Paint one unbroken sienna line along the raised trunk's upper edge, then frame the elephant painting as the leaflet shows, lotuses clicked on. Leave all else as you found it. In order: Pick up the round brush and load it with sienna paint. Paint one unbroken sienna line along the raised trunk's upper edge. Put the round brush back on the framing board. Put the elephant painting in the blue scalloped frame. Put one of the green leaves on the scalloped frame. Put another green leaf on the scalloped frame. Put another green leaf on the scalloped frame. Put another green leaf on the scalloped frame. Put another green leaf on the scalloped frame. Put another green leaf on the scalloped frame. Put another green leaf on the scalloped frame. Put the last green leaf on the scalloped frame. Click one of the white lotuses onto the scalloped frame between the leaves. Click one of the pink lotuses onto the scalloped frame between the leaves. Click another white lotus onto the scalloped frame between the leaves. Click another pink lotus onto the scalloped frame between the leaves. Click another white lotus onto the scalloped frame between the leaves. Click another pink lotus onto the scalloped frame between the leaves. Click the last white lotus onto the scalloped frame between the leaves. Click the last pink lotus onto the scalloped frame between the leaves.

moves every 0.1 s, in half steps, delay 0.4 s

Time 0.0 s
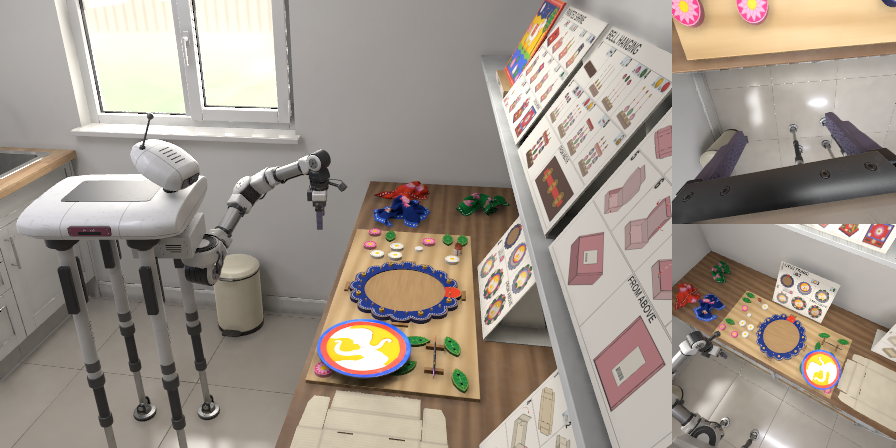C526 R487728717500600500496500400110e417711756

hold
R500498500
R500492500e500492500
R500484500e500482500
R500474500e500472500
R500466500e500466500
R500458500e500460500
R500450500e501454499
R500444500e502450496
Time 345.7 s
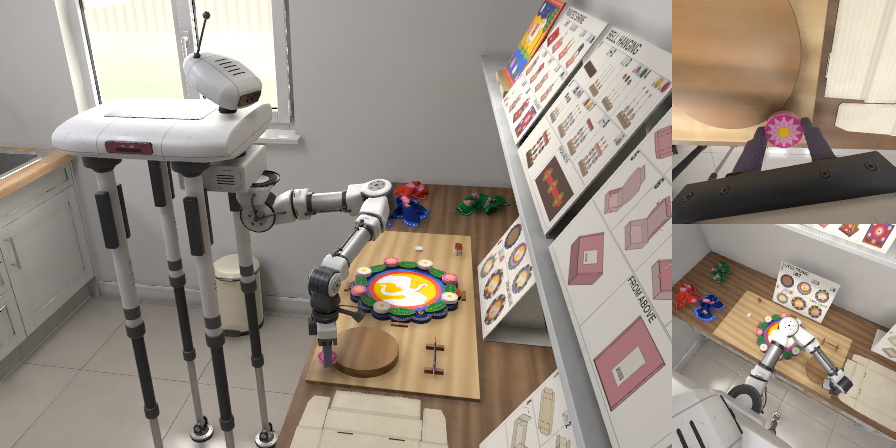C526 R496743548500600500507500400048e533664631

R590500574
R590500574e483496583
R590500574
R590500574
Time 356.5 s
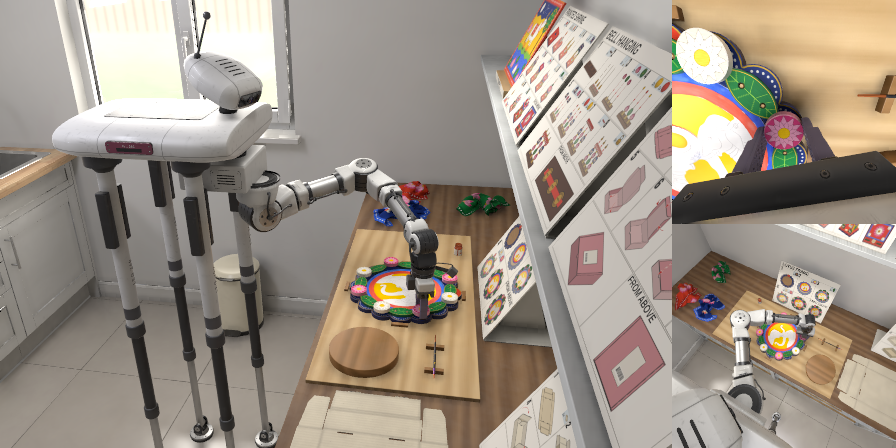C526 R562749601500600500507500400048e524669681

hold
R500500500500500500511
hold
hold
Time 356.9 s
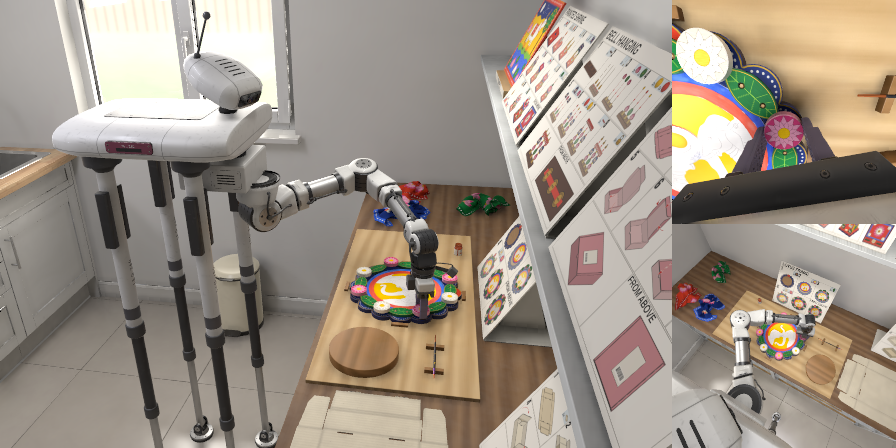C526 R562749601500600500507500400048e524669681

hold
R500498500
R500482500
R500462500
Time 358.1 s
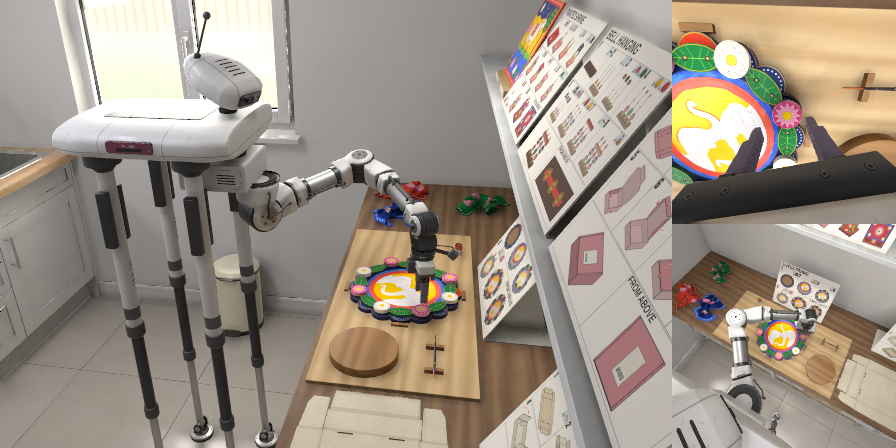C526 R561732605500600501507501400059e518659686

R472492607
R471492608
R472494607
R473494608e417498552
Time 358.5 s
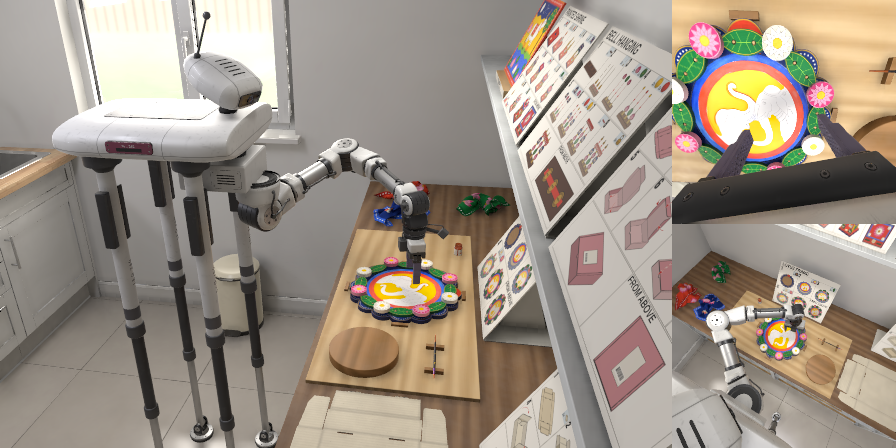C526 R557727625501600500507500400090e505656702

R473494608e415494545
R473492608e414498540
R472492607e416504536
R472494607e419506531
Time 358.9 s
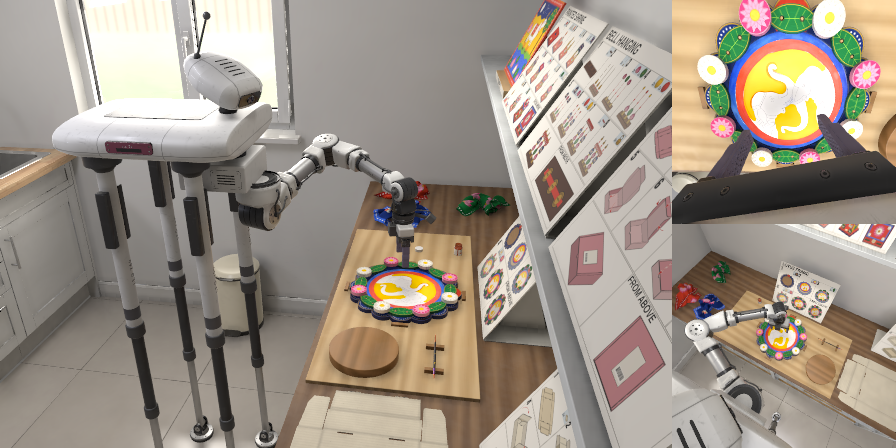C526 R551725646501600500507500400090e488657715

R472494607e423504524
R472494607e423508521
R473492608e425506517
R472494607e432508513
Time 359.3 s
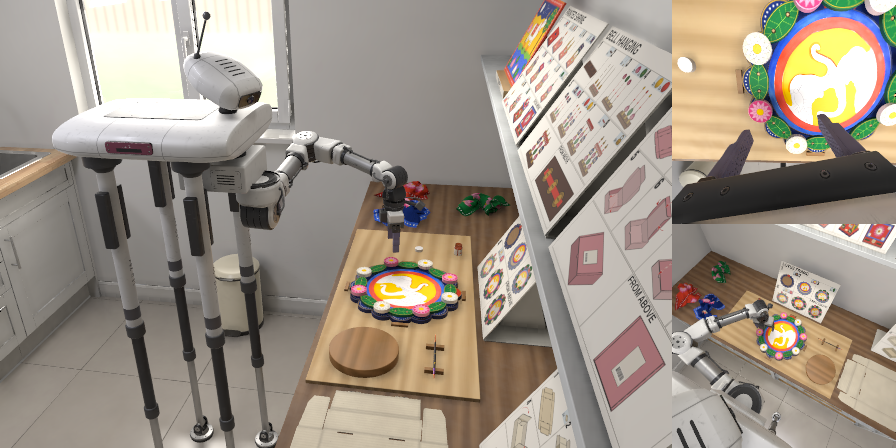C526 R546724668500600500507500400090e470657722

R472494604e439506508
R474494597e445504506
R481494579e463500502
R487496556
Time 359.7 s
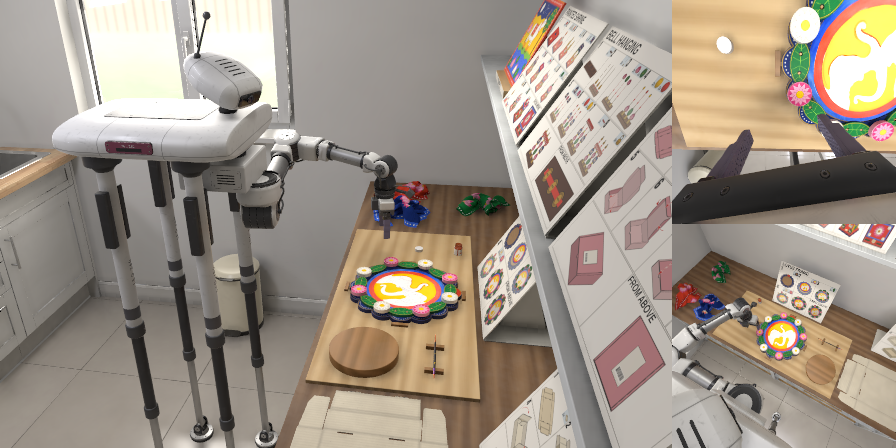C526 R541722690500600500507500400090e455659726

R492498530
R497500511
hold
hold
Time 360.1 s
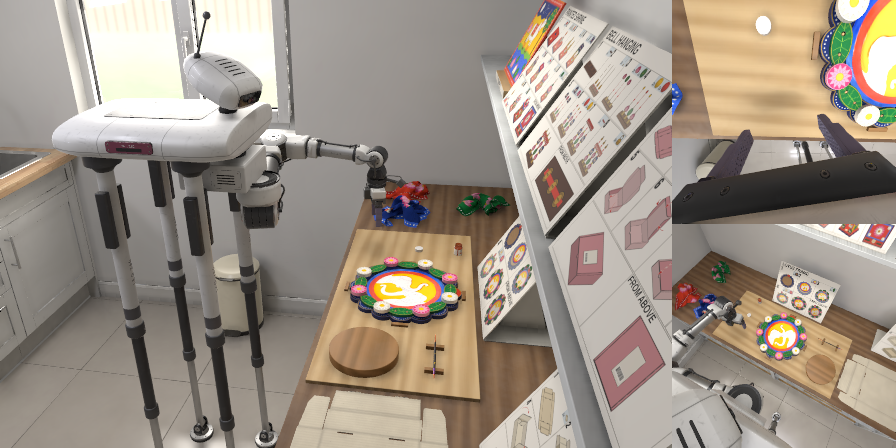C526 R536721707500600499507499400090e448660727

hold
hold
hold
hold
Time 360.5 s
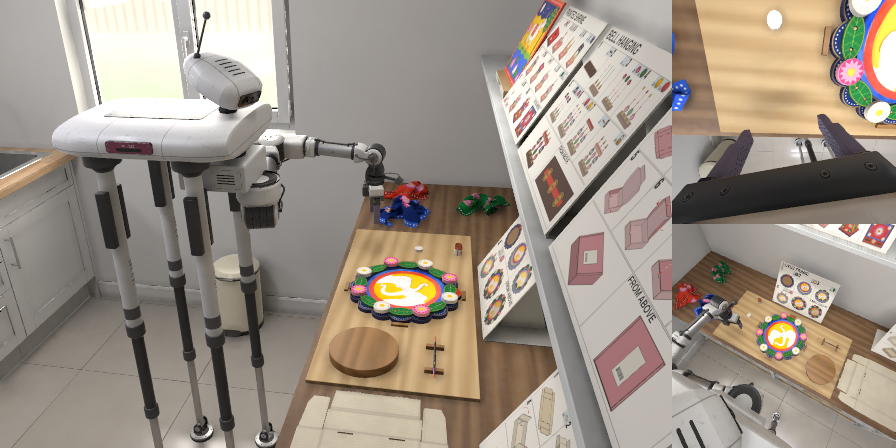C526 R536721711500600500507500400090e446660727

hold
hold
hold
hold
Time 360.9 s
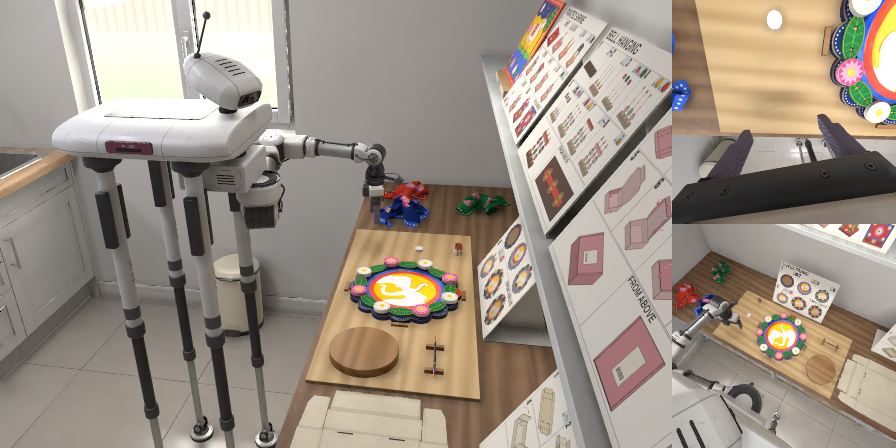C526 R536721711500600500507500400090e446660727

hold
hold
hold
hold
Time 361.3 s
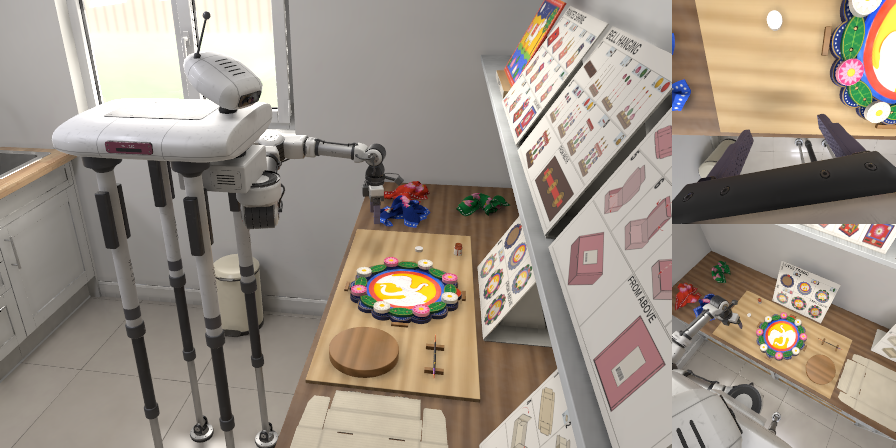C526 R536721711500600500507500400090e446660727

hold
hold
hold
hold
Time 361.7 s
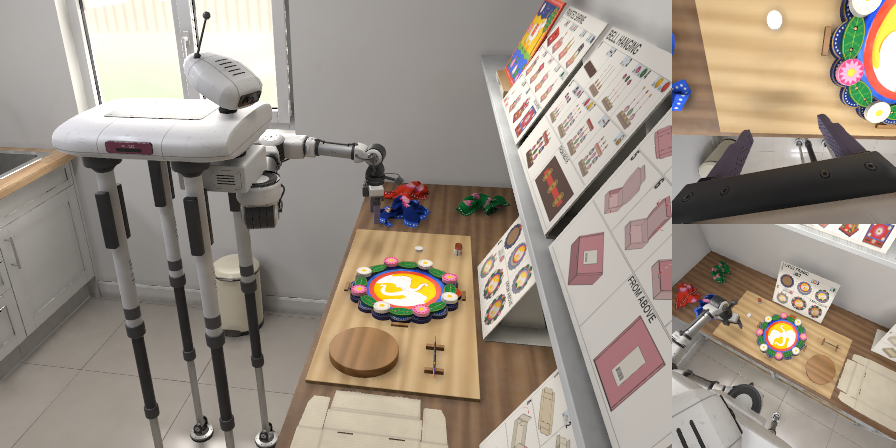C526 R536721711500600500507500400090e446660727

hold
hold
hold
hold
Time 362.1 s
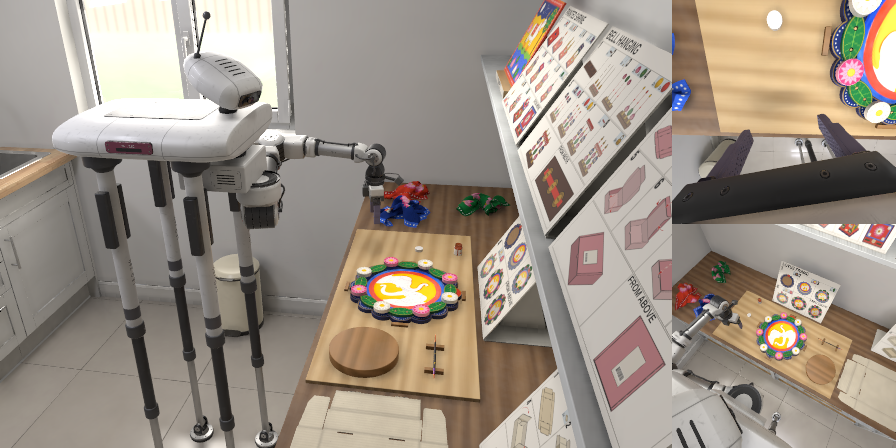C526 R536721711500600500507500400090e446660727

hold
hold
hold
hold
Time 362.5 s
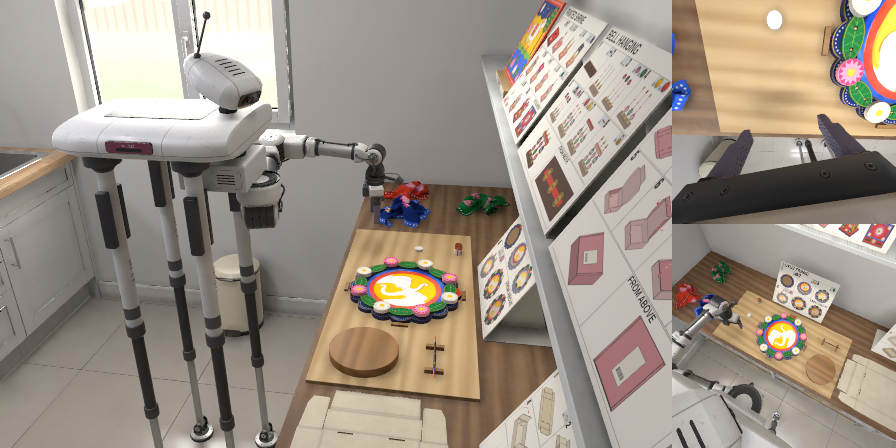C526 R536721711500600500507500400090e446660727

hold
hold
hold
hold
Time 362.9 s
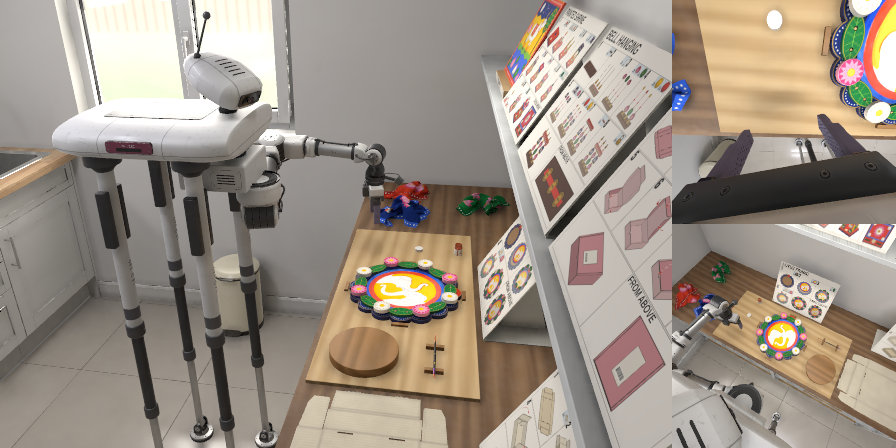C526 R536721711500600500507500400090e446660727

hold
hold
hold
hold
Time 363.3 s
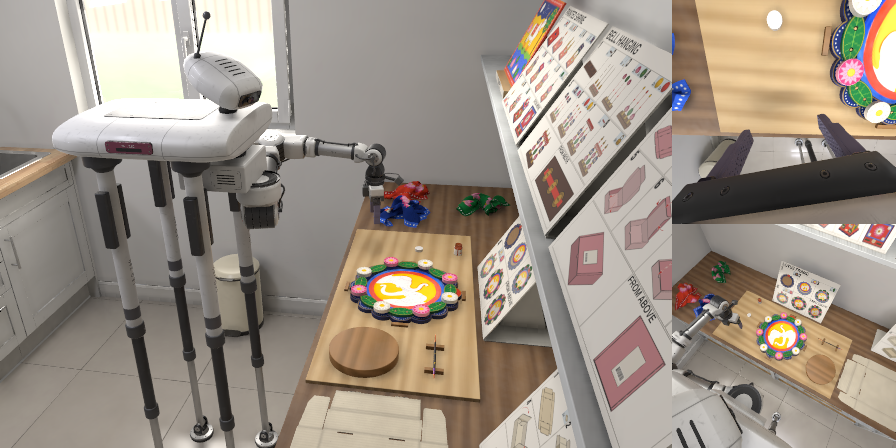C526 R536721711500600500507500400090e446660727

hold
hold
hold
hold
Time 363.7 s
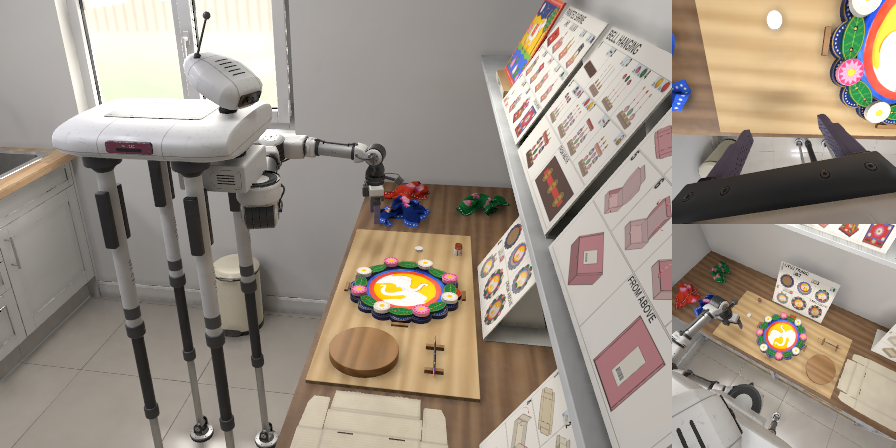C526 R536721711500600500507500400090e446660727

hold
hold
hold
hold
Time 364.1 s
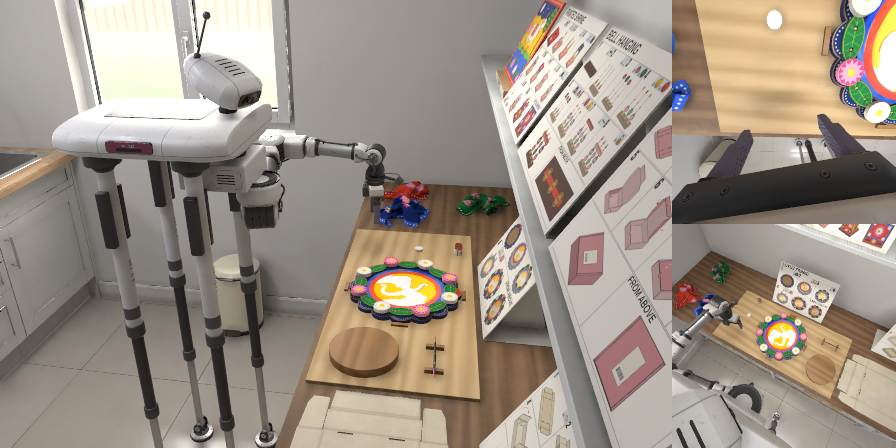C526 R536721711500600500507500400090e446660727

hold
hold
hold
hold
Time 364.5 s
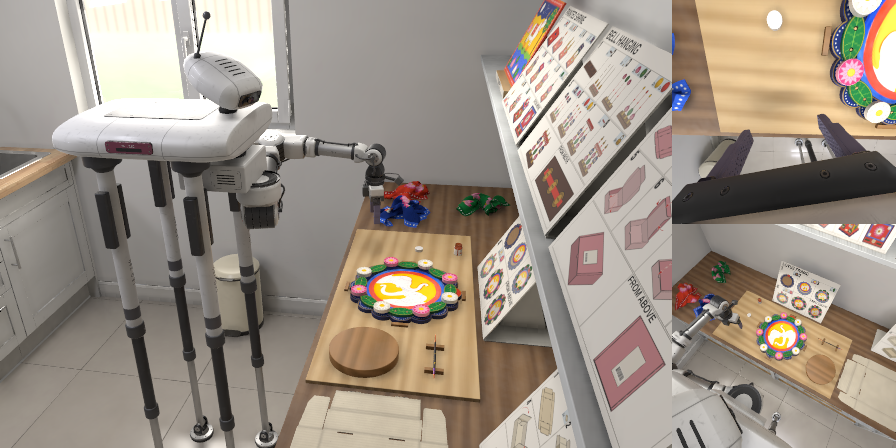C526 R536721711500600500507500400090e446660727

hold
hold
hold
hold
